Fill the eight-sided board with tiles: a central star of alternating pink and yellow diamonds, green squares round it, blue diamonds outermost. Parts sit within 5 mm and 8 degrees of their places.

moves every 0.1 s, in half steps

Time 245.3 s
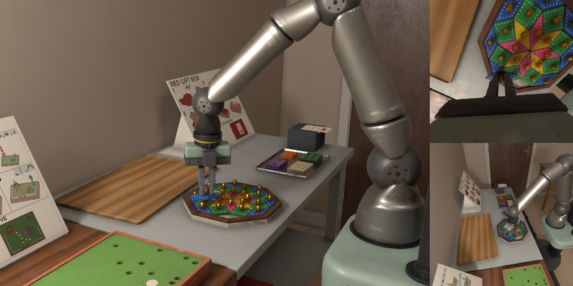C517 R496617536499600503599501513012e563499516

R570502453500534497500
R550512466500528497500
R530520480500522500500
R513514490500512500500
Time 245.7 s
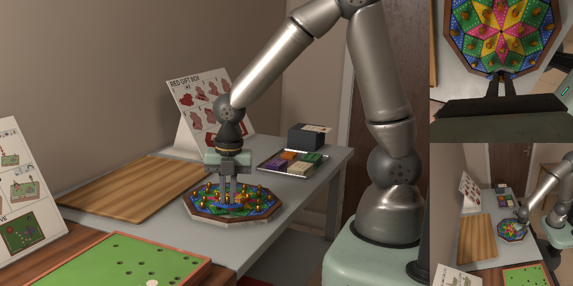C517 R507619529500600504600500493012e570496513

R503504498
hold
hold
hold
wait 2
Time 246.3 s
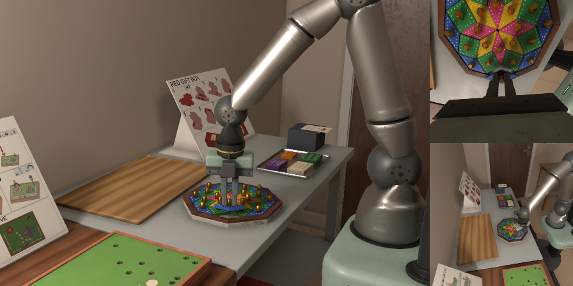C517 R508620528501600504599500490012e570496513

R500512500
R500524500
R500526500
R500520500
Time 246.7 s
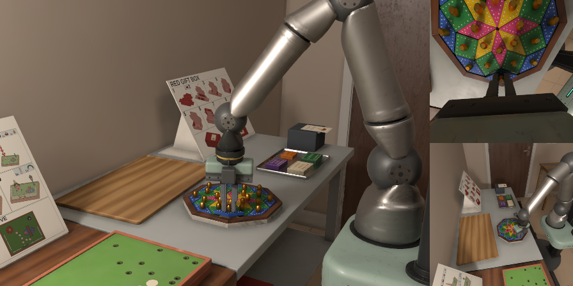C517 R508624528501600504599500490012e566497513

R500516500
R500512500
R500508500
hold
hold
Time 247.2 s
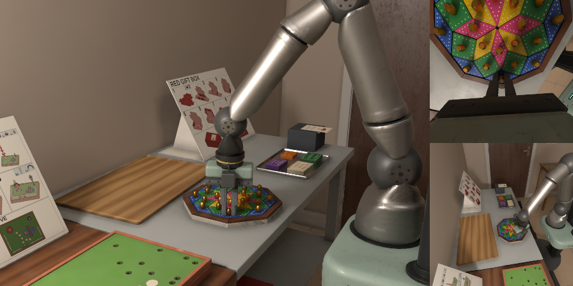C517 R508626528501600504599500490012e564498513

R500502500500500500514
hold
hold
hold
R500498500
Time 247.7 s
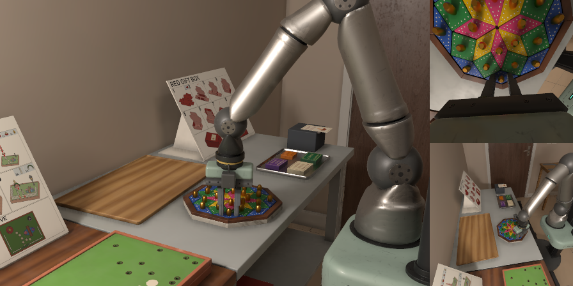C517 R508626528501600504599500490026e564498513

hold
hold
hold
R500494500499492498500
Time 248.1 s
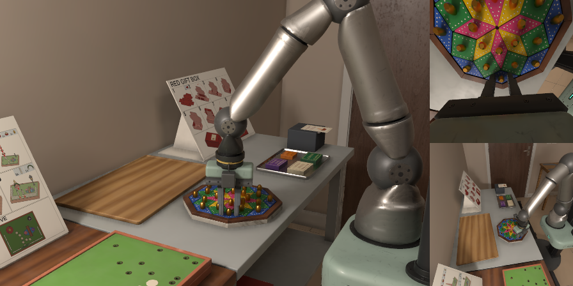C517 R508626528501600504600500490026e564498513

R500486500499480498500
R501472502498470501500
R501460502498466501540
R504446505499464498540
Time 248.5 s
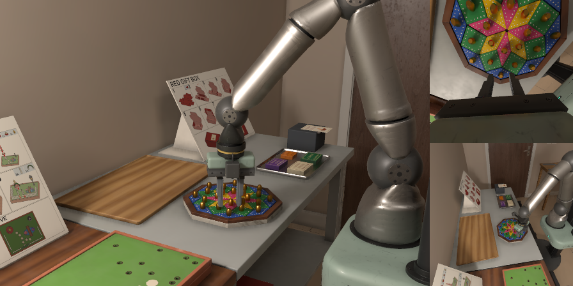C517 R508619528500600503599500513049e570496514

R503438508499462498540
R504436512500462500540
R507438515500462500536
R510440520499462498500
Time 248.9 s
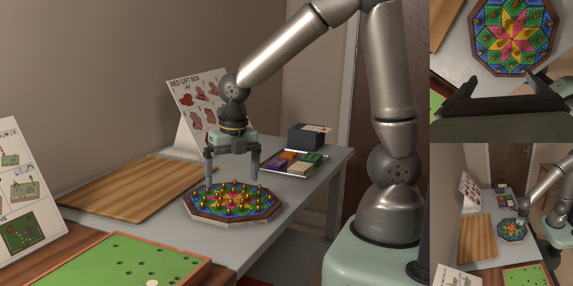C517 R510605531499600502591499541110e580493513

R512440526499464498500
R515444532499464498500
R515448536499462498500
R518456542499462498500
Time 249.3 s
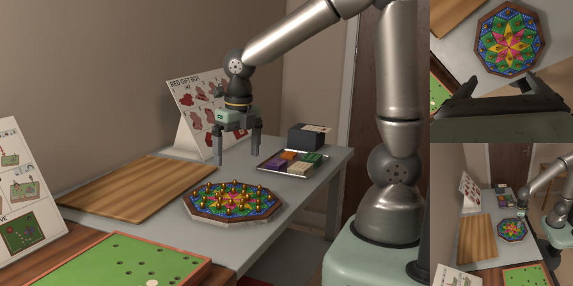C517 R513593539500600501576499565110e588492512

R520460548500462500500
R519470544500462500500
R517478538499464498500
R511488527499470498500
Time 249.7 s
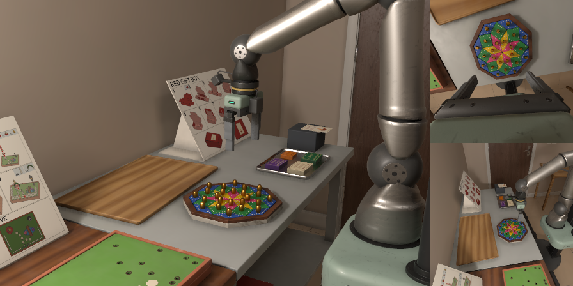C517 R517587547500600500557500582110e592492512

R508494517500476500500
R503498508
R501500502500496500500
R500500500
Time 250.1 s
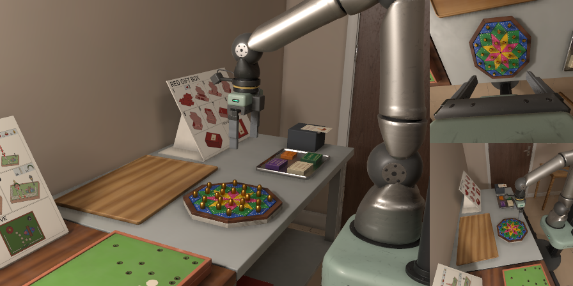C517 R518586549500600500548500588110e592492512

R500500500
hold
hold
hold
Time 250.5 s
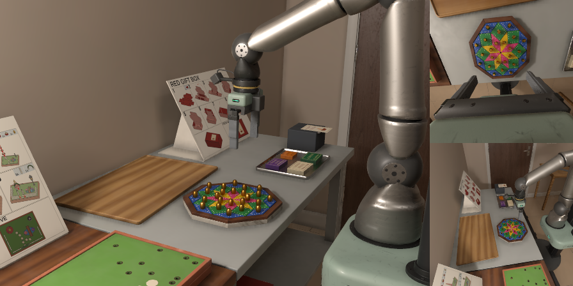C517 R518586549500600500548500588110e592492512

hold
hold
hold
hold
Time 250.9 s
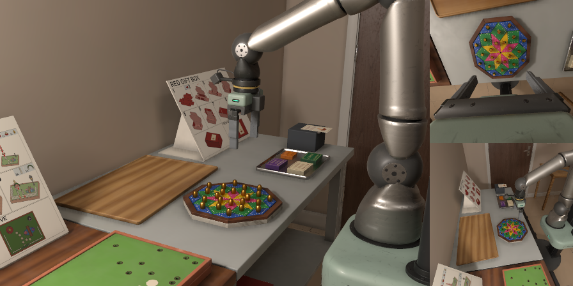C517 R518586549500600500548500588110e592492512

done
